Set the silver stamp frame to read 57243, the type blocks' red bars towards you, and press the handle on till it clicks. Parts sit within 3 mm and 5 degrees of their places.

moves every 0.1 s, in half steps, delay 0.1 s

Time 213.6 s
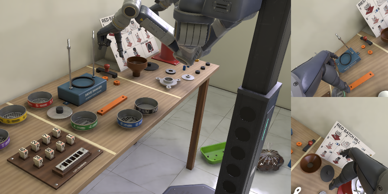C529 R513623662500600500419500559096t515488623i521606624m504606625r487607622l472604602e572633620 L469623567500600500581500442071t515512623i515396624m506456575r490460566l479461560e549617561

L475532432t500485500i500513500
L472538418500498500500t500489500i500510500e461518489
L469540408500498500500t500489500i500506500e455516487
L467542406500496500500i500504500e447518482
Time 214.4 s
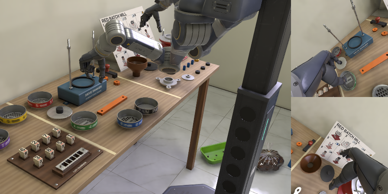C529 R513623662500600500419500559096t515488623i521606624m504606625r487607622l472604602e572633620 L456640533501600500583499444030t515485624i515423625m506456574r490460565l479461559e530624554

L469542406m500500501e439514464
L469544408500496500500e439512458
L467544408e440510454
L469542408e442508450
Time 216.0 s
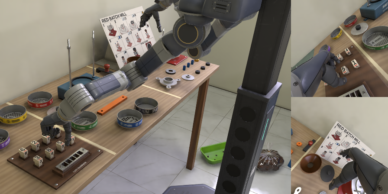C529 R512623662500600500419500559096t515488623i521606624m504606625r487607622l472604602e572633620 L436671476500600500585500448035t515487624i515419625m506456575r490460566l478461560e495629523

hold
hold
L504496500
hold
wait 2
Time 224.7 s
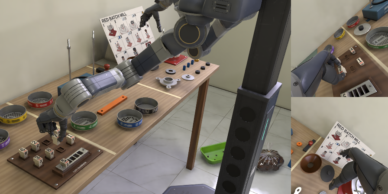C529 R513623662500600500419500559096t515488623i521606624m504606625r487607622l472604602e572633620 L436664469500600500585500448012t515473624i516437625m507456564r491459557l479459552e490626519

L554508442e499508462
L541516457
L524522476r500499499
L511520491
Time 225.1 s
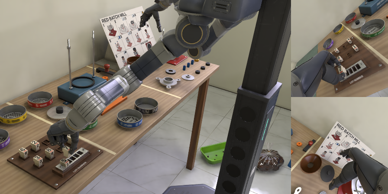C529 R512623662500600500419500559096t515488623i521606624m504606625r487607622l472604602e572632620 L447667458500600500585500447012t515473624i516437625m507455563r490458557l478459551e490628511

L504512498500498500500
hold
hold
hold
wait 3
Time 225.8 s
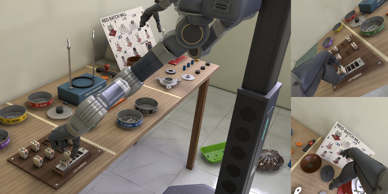C529 R512623662500600500419500559096t515488623i521606624m504606625r487607622l472604602e572632620 L447669457500600500585500448012t515473624i516437625m507455563r490458556l478459551e491629510

L502500502
L502504502
L502508502
L502510502
L502514500
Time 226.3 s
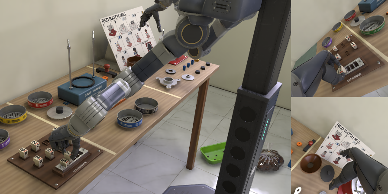C529 R512623662500600500419500559096t515488623i521606624m504606625r487607622l472604602e572632620 L447671458500600500585500448012t515473624i516437625m507455563r490458556l478459551e492630511

L502518500t502488497r500499500
L502516500
L502512500
L502506500
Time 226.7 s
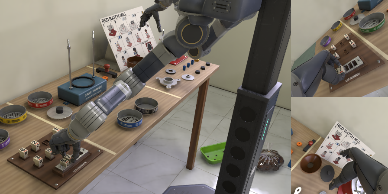C529 R512623662500600500419500559096t515488623i521606624m504606625r487607622l472604602e572632620 L447675458500600500585500448012t516472624i516436625m507455563r490457556l478459551e493631511

hold
hold
L502500500t501491498i501508498
Lt500497499i500503499
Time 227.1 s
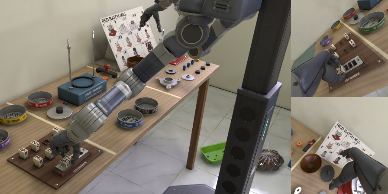C529 R512623662500600500419500559096t515488623i521606624m504606625r487607622l472604602e572632620 L447675458500600500585500448012t516473624i515436625m507455563r490457556l478459551e494631511

Lt500501500i500499500
L502498500t500502500i500498500
L502494500t500503500i500497500
L502490500t500504500i500496500
L502482500t500512500i500487500m500501505r500502503l500501501
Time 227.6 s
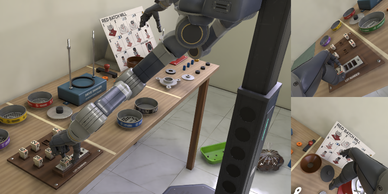C529 R512623662500600500419500559096t515488623i521606624m504606625r487607622l472604602e572632620 L447675458500600500585500448015t515475624i515434625m507455563r490457556l478459551e494631511

L498472502i500487500m500502507r500503504l500502505
L483462509m499501508r500502506l500501504e480482507
L463460521t500504500i500496500m499500506l500501503e475476512
L438472535l500500502e479476518
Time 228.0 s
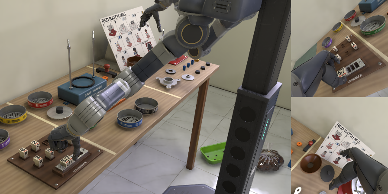C529 R512623662500600500419500559096t515488623i521606624m504606625r487607622l472604602e572632620 L445670458500600500585500448032t515486624i515420625m507457570r490460560l478460555e491629511

L419490546m500499502r500500502e481478519
L412496551r500500502l501500502e481476519
L415498548m500500501r500500502e483476513
L425506542r500500502l500500502e484480507
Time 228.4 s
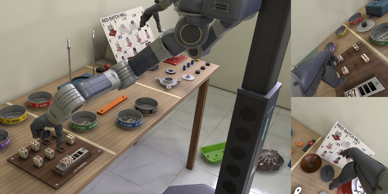C529 R512623662500600500419500559096t515488623i521606624m504606625r487607622l472604602e572633620 L428666468500600500585500448035t515488624i515419625m506456573r490460564l478460557e487624515

L440514535l500500502
L465520521
L488522507
L500514500
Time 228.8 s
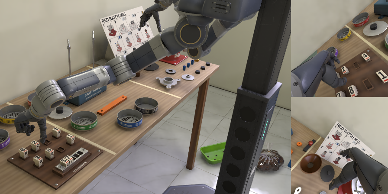C529 R512623662500600500419500559096t515488623i521606624m504606625r487607622l472604602e572633620 L415669475501600500585499448035t515488624i515419625m506457574r490460566l478461560e484621516

hold
hold
L504498500
hold
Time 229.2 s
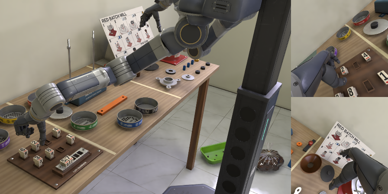C529 R512623662500600500419500559096t515488623i521606624m504606625r487607622l472604602e572633620 L414671475500600500585500448035t515488624i515419625m506457574r490460566l478461560e485621516

hold
L500510500500502500500t500495500i500504500
L500522500t500488500i500512500
L500522500t500488500i500512500
L502514500t500489500i500511500
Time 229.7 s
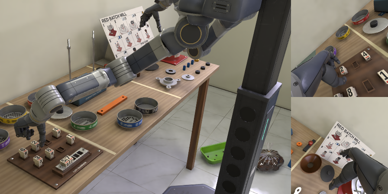C529 R512623662500600500419500559096t515488623i521606624m504606625r487607622l472604602e572633620 L414674475500600500585500447028t515483624i515424625m506457574r490460566l478461560e485622515

L502504500t500491500i500504500
Lt500498500i500504500
Lt500498500i500504500
Li500503499
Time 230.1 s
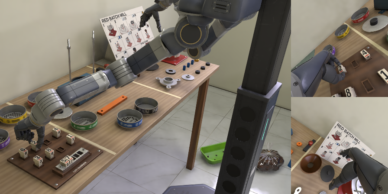C529 R512623662500600500419500559096t515488623i521606624m504606625r487607622l472604602e572633620 L414676475500600500585500447013t515473624i515433625m506457574r490460566l478461560e486622515

Lt501493498i501506498m500500498r500500498l500500498
L502496500t501488497i502510497m500500497r500500497l501500497
L502484500t501488497m500500497
L506470500i501511497m500500497r500500497l501499497
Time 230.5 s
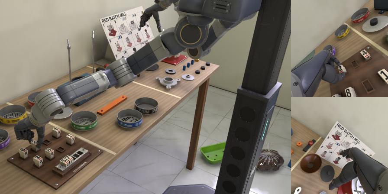C529 R512623662500600500419500559096t515488623i521606624m504606625r487607622l472604602e572633620 L414675475500600500585500447011t516471624i516435625m506456572r490460563l479461557e486622515

L516452495m500500497r500500497
L533440488m500500497l500500498e493488511
L562458475t501489497m500500497r500500497l500500498
L592484465
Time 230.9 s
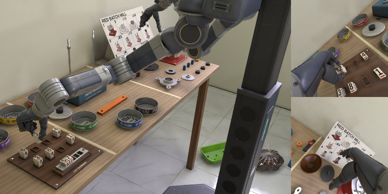C529 R512623662500600500419500559096t515488623i521606624m504606625r487607622l472604602e572633620 L419665473499600500585500447011t516471624i515435625m506456568r490460560l479460555e485621516

L603498458m500500497r500499497l500499498
L603500458e521526490
L595506461m500500497l500499498e519520489
L578514468m500499498r499499499e519520487
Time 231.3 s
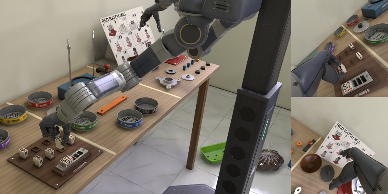C529 R513623662500600500419500559096t515488623i521606624m504606625r487607622l472604602e572633620 L441664465499600500585500448011t516471624i515435625m506456565r490459557l479459552e490627516

L549522480
L520526493
L506518498r500499499
hold
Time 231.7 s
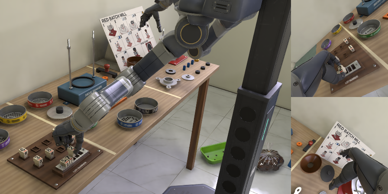C529 R512623662500600500419500559096t515488623i521606624m504606625r487607622l472604602e572633620 L449669461500600500585500447011t516471624i515435625m506455563r490458557l478458551e493630514

hold
L502498500500498500500
hold
hold
hold
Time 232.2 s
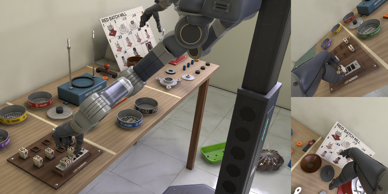C529 R512623662500600500419500559096t515488623i521606624m504606625r487607622l472604602e572632620 L449669461500600500586500448011t516471624i515435625m506455563r490458556l478458551e494631514

L502500500
L504504500
L504508500
L502510500
L502514500
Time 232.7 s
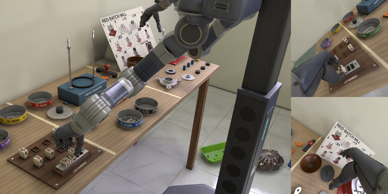C529 R512623662500600500419500559096t515488623i521606624m504606625r487607622l472604602e572632620 L450671461500600500586500448011t516471624i515435625m506455563r490458556l478458551e494631514

L502518500
L502516500
L502512500
L502506500
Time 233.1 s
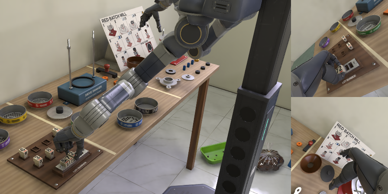C529 R512623662500600500419500559096t515488623i521606624m504606625r487607622l472604602e572632620 L449675461500600500585500448011t516471624i515435625m506455563r490458556l478458551e496632514

hold
hold
L502500500t500492498i501508498
Lt500497499i500503499
Lt500501500i500499500
